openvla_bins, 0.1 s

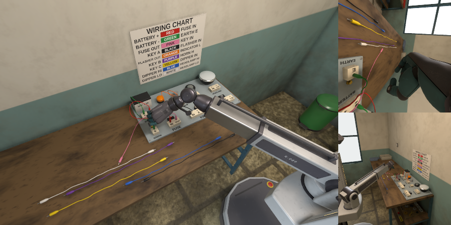R -90 28 854, -62 10 78, -55 65 -53, 4, tips 17 31 104, 18 64 105, 6 36 87, -9 31 78, -18 33 70. Base. Camera 841, -3 -65 -76

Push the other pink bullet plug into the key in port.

128 128 128 128 128 128 11 128 128 128 128 128 128 128 128 128 128 128 128 128 128 128 127 143 128
